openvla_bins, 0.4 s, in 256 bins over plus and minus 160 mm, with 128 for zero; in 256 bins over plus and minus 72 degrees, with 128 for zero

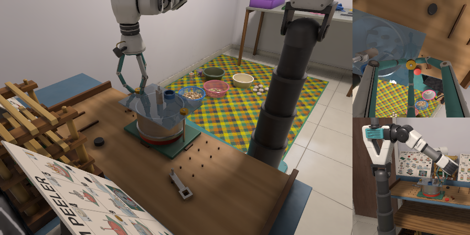R -140 -103 810, 1 79 61, -62 -47 63, 27, tips 0 -20 199, 17 9 199, -17 10 199. Base. Camera 567, -2 -80 -60

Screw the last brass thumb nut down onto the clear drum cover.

128 128 129 126 56 73 47 128 126 129 130 129 128 126 130 128 128 128 128
